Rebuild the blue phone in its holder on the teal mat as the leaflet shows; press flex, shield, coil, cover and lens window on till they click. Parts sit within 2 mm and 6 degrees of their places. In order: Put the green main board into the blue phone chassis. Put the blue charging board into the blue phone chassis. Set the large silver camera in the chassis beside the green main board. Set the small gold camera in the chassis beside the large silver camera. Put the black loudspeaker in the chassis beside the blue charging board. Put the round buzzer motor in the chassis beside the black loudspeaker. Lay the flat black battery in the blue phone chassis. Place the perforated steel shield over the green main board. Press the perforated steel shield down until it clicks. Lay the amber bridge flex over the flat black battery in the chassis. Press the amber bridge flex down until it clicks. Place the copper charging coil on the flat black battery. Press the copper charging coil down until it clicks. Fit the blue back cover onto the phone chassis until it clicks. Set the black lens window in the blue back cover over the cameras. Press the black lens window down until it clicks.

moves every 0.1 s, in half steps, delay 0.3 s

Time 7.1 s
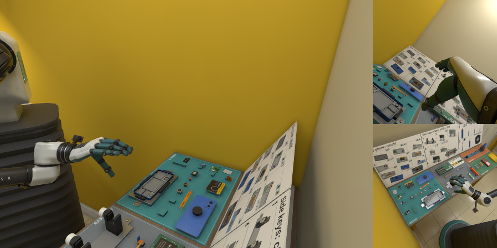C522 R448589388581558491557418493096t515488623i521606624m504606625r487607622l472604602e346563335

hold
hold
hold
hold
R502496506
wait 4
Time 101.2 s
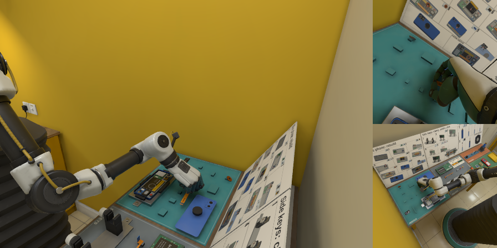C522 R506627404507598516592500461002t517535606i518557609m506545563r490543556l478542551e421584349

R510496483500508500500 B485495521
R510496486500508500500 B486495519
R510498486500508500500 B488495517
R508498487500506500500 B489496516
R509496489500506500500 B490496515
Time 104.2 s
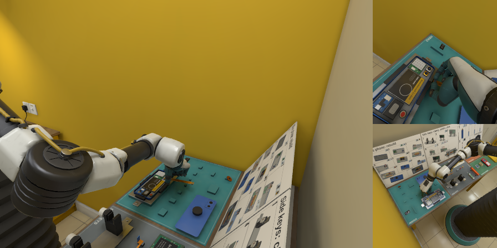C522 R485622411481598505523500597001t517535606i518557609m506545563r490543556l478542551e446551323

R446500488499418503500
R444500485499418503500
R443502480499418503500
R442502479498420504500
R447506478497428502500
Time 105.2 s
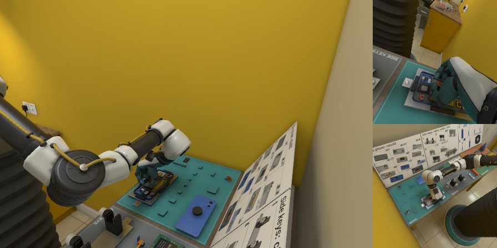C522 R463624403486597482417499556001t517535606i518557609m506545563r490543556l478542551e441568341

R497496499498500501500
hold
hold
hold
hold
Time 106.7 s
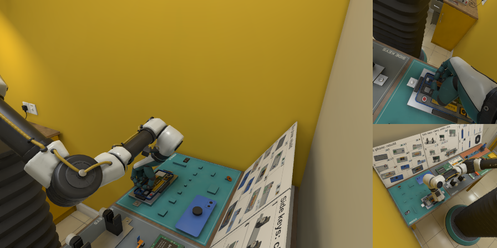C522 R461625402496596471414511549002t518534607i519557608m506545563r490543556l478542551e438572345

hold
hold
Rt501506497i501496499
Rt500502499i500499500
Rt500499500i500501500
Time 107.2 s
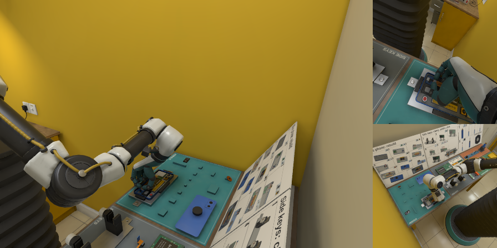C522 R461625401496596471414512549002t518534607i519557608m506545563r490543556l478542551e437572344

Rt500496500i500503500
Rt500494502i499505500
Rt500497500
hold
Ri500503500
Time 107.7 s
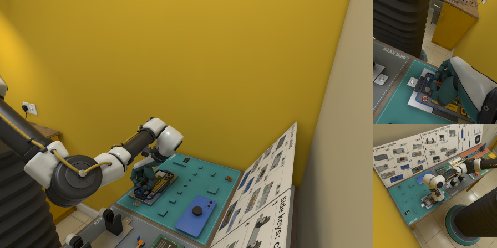C522 R461625401496596471414512549006t518531608i519559607m506545563r490543556l478542551e438572344

hold
R498494501
R497488502t500506499i500497501m500498512r500497510l501497509
R501480509
R507476514i500496501
R506482513i501495500
R502490506i501495500
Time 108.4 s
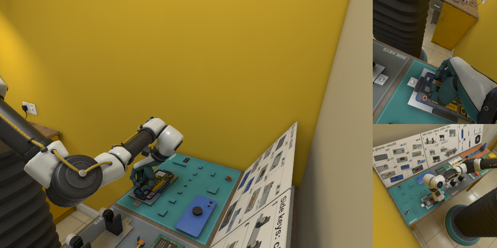C522 R461624402496596471414512549004t518533607i518561608m506543569r490540562l479539556e438572345

Rt500501500i501495500
Rt500497500i500497500
Rt500501499i500498498m500500499l500501499
R502498506507500500500t500503500i500498499m500501500l500501500
R510502518521498498500i500498500
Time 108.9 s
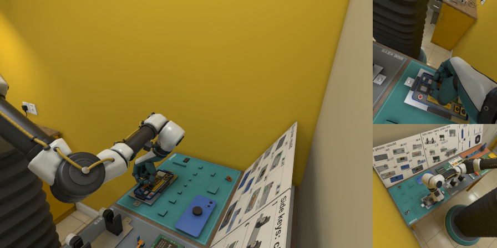C522 R463622404496596471414512549000t518537606i519554608m506543574r490540566l479539560e439571347

R515506526533498495500t500504501m500500501
R517508529537498494500t500504500
R515508526533500495500t500505500
R511510519524500496500t500502498i501497498m500500499r500500499l500500499
R505512514515500497500m500500497r500500498l500500498
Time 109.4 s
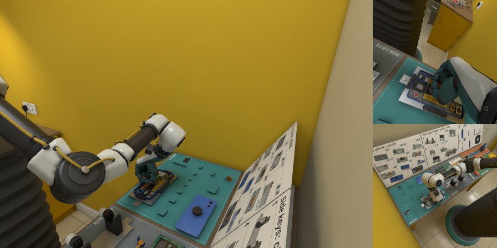C522 R465623408498599485413506550000t518539607i519552608m506544574r490540566l479539559e440569343

R500512507r500500497l500500497
R497512502503500501500t500502499i500497499m500500497r500500497
R499514498t500504499i500497500m500500497r500501498l501500498
R499518498t501506498i501495499m500500497r500501498l501501498
R500522500t501507497i501495498m500500497r500500497l501501498
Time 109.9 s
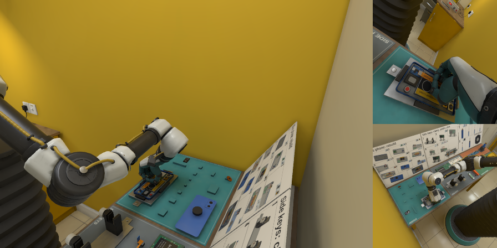C522 R467626412500600500413500550000t517540606i520551606m507544572r490540563l478540557e440569342

R499522498m500500497r500500497l500500498
Ri500495498m500500497l500500498
R499516496m500500497r500501497l500500498
R498506497m500500497l500501498
R499498498m500501498
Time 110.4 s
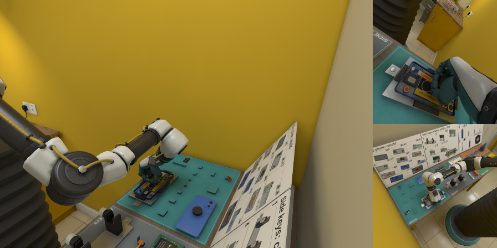C522 R467626412500600501413499550000t518540605i520550606m507544567r490540559l479540554e440569343

R499490498m500501498r499501499l500501499
R501480504
R503470512t501506497r500501499
R506472515r500501499
R502482511r500501499
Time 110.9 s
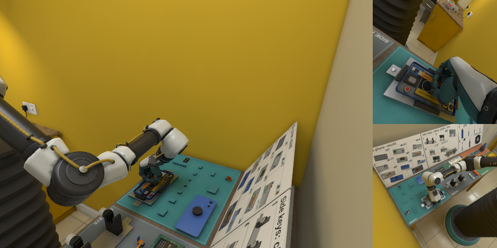C522 R467625412500600500413500550000t517540606i520550607m507545563r490542557l478541551e441568342

hold
hold
Rt501504498i500497498m500501499r500501499l500501499
Rt501502499i500499499m500500501r500500501l501500500
Rt500501499m500499503r500499502l501499502 B504500497
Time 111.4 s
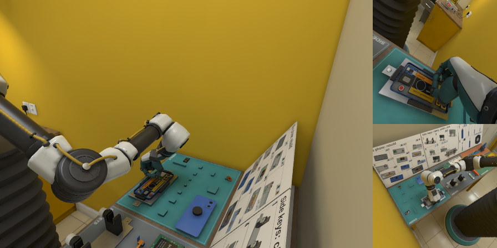C522 R468622414500600500413500550000t517540606i520550607m507545562r490543555l478542551e442568344

Rt500501499m500499504r500499503l501498503 B511501493
Ri500499499m500499503r500499503 B520502487
Rm500500502l500499502 B527503481
Rm500500502l500500501 B535503476
Rr500500501 B541504473
B545504470
B548504467
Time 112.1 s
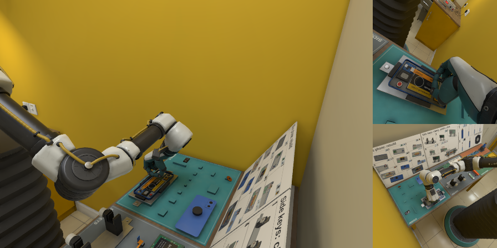C522 R473621416500600500416500554000t517539606i519551607m507544567r490541560l479540554e444568349

B549504466
B551504465
B549504467
B546504469
B542504472
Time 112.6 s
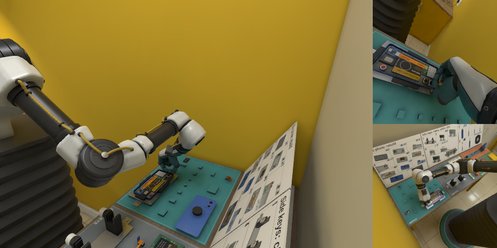C522 R486621423500600500422500563000t517539606i519551607m507544568r490541560l478540554e450568359

B536503475
B530503479
B522502485
B515502490
hold
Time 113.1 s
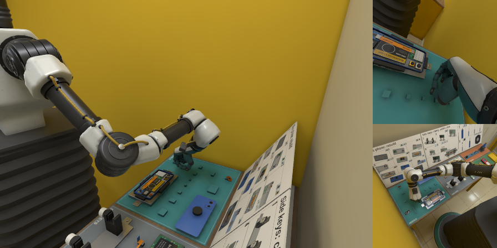C522 R500622429500600500429500571000t517539606i519551607m507544568r490541560l478540554e456568367

hold
Rt500502499i500498499
hold
hold
hold
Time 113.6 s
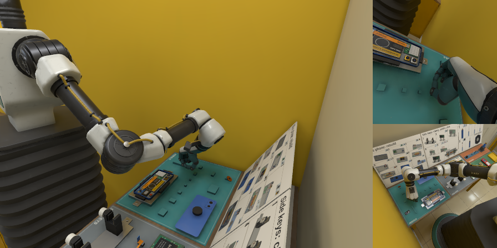C522 R502621429500600500431500572000t517539606i519551607m507544568r490541560l478540554e457568369

R521490498498516501500t500501500i500499500m500500501r500500501l501500501
R545482491498536504500t500495501i499507501m500500502r500500502l500500502
R572482485497556507500t500489501i498514501m500499504r500498503l500500503
R584490484497564509500t500487501i498515500m500499504r500498504
R591498484497570509500t500491502m500499503l500500502
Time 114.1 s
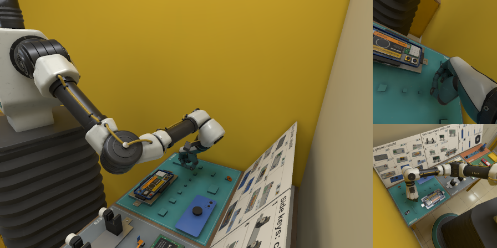C522 R505621429499600499436500577000t517539606i519552607m507544568r490541561l479540555e458566369

R593500483497572509500t500496500m499501503r500500502
R594504482500574510500
R594508482501574509500t500500499m500501501r500501501l500499501
R590512483503570508500l501499501
R581516484502564506500
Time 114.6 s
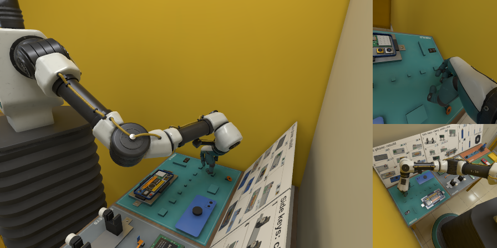C522 R526620425490600500486499599014t517526607i517568608m506543574r490540565l478540558e464562373

R564518488501552504500
R547520490501538502500
R523512494500520500500
R506504498500508500500
hold
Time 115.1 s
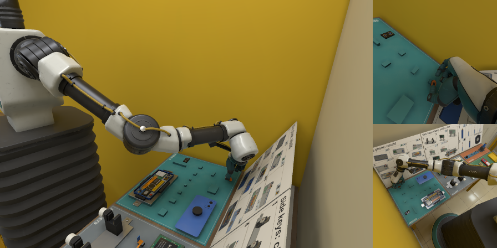C522 R545624421485598508537498593015t517526607i517568608m506544574r490540566l479539559e469559384

hold
hold
R486504505
R477510508l500500501
R476514507502500499500
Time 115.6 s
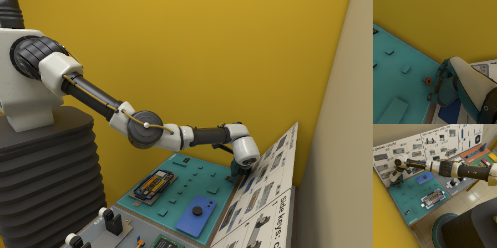C522 R548626421485598510543498590015t517526607i517568608m506544574r490540566l479539559e470559385

R485510503
R493506500
R495500503500500500500
hold
hold
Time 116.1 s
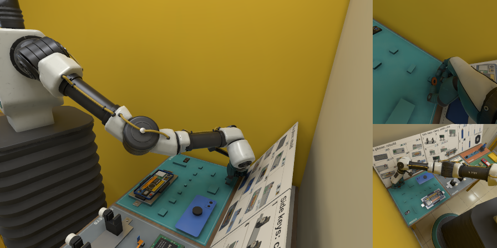C522 R545629422486598510543497590015t517526607i517568608m506544574r490540566l479539560e467562382

hold
Rt501505500i501495500
hold
Rt500504500i500495500
Rt500498500i500499500l500500499
Rt500501498i500497498m500500498r500500498l500500498
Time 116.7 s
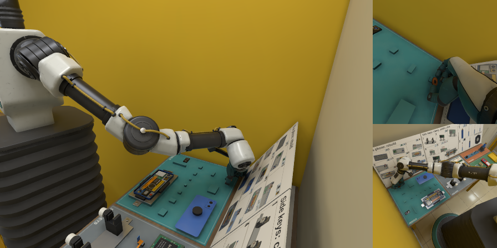C522 R545629422486598510543497590010t518529607i518565608m506544574r490540566l479539560e467562383

Rm500500497r500500497l500500497
Rt500503499i500497499m500500497r500500497
R496490501m500500497r500500497l500500497
R496482501m500500497r500500497
R497474499i501496499m500500497l500501498
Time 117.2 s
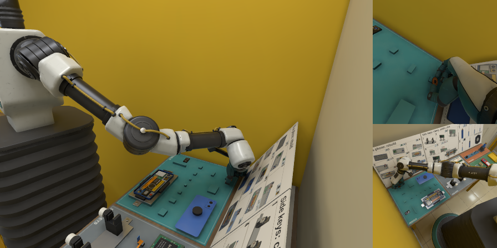C522 R545629422486598510543497590010t518529606i518564607m506544571r490540563l479539557e467562383

R496476498m500500497r500501498l500501498
hold
R496492501
hold
hold
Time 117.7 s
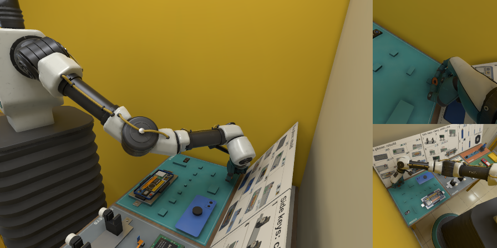C522 R545626422486598510543497590010t518529607i518564608m507544567r490541560l478540554e467561380

hold
hold
R493494500
hold
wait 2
R482492495496502493500
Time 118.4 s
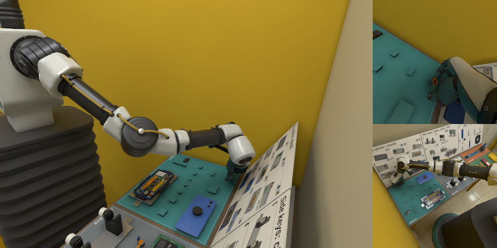C522 R544625422486598510543497590010t518529607i518564608m507544567r491541560l478540554e467562380

R466488492493504486500
R450486490490506482500
R440486490489508481500
R430490489488508479500
R423492489487508477500
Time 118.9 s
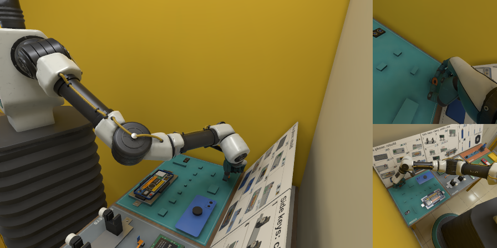C522 R540624421493600506545498589010t518529607i518564608m507544567r491541560l478540554e460563367

R417492488487510477500
R414492488488510479500
R412494487488510482500
R409496487488510482500
R405496485489512483500
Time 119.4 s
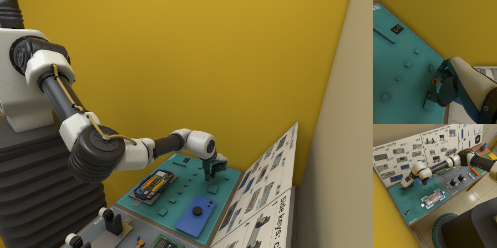C522 R522623417512599495551498586010t518529607i518564608m507544567r491541560l478540554e450553344

R398498482487512485500
R394498480488512486500
R390498480490514490500
R389498479493514493500
R392502479495514496500
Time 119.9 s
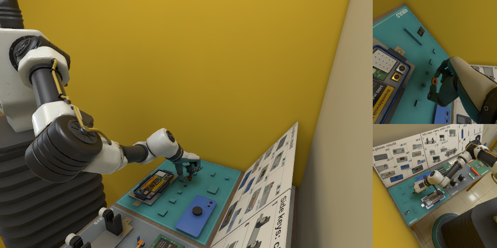C522 R499622412525596484558499581010t518529607i518564608m507544567r491541560l478540554e442546333

R397504480494512499500
R417506484498510501500
R440508490499508503500
R465510495501504504500
hold
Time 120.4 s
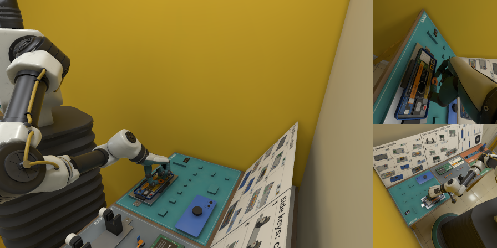C522 R474622406526594478567499574010t518529607i518564608m507544567r491541560l478540554e411558330

hold
hold
R498498504
hold
hold
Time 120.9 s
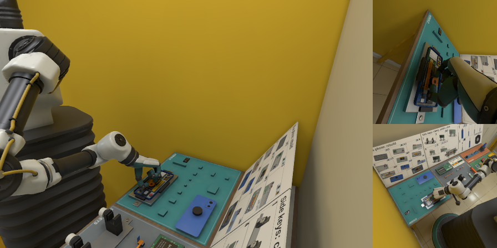C522 R470624405524594478568500573010t518529607i518564608m507544567r491541560l478540554e404560330

hold
hold
R502500506
R503502508
hold
hold
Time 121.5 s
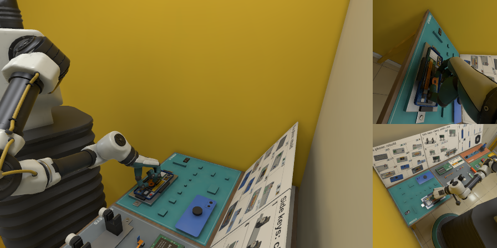C522 R469624405524595478568500573010t518529607i518564608m507544567r491541560l478540554e404560330

hold
R501500504
R501502504
hold
R498502504
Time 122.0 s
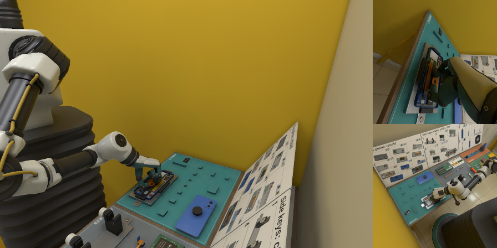C522 R470624406524594478568500573010t518529607i518564608m507544567r491541560l478540554e403561331

hold
hold
hold
hold
hold
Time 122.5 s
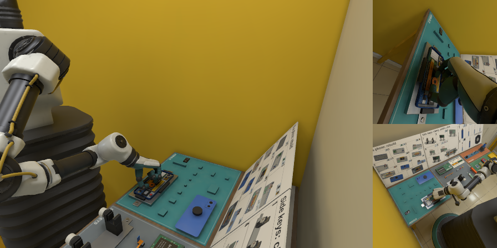C522 R470625406524595478568500573010t517529607i518564608m507544567r491541560l478540554e402562332

hold
Rt500501499i500498499
Rt501500500i500499500
Rt500498500i500502500
Rt500496501i500503500
Rt499498500i499504500m500500501r500500501l500500501
Rm500500504r500500502l500499502
R499496503m500500506l500499504
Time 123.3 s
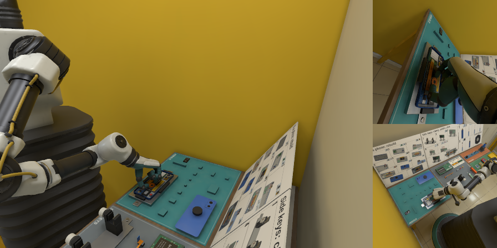C522 R470625406524595478568500573013t518527607i518565608m507544567r491541560l478540554e402562332

R499492503m500500505r500500502l501499504
R503482501t501506499i501494499m500500504r500499505l501500504
R509472496
R513470494i501494500l500500501
R508480497t500501500i501495500
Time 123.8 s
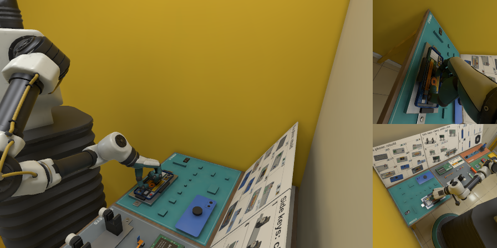C522 R470624406524595478568500573013t517527607i517567608m507544573r491541563l479539559e405560330

Ri500496500
Rt500501500i500497500
Rt500503500
Rt500504500
R501500504t500502499i501497499m500500499r499500499l500500499
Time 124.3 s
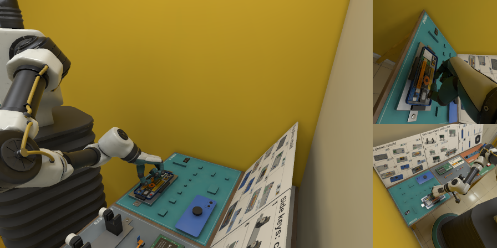C522 R472620404524595478568500573004t518532606i518559608m507544574r491540566l479539560e419548325

Rt500499500i500499500r499500500l500500499
R502500503t500500499i500499499
R501500504t500501500i500501500m500500501l500500501
Ri500501500
Rt500501501
